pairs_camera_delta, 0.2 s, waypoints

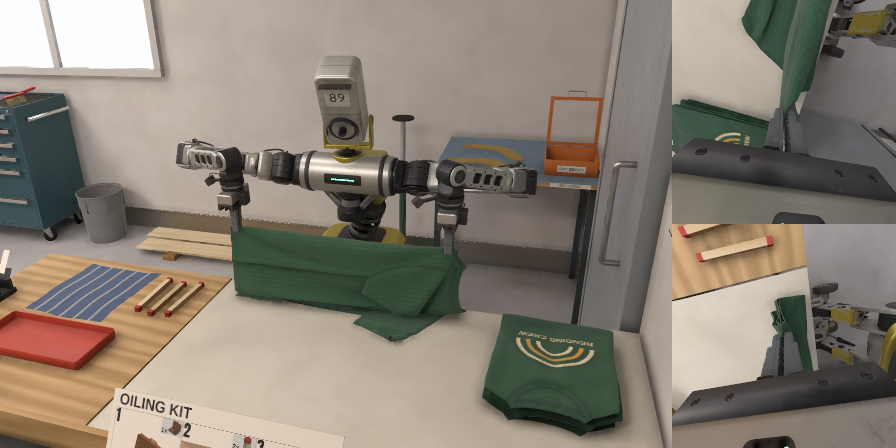R -291 9 1749, 4 91 41, 31 -40 86, 4. L 297 65 1563, 4 92 40, 31 -39 87, 5. Base. Camera 1729, -4 -91 -40

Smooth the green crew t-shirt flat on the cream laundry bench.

R: position x=-4 y=+19 z=-8 grip=-2 | L: position x=-4 y=+19 z=-8 rotation rx=+0.5 ry=-0.1 rz=+0.1 grip=+2 | base forward=+0 left=+0 turn_left=+0.0
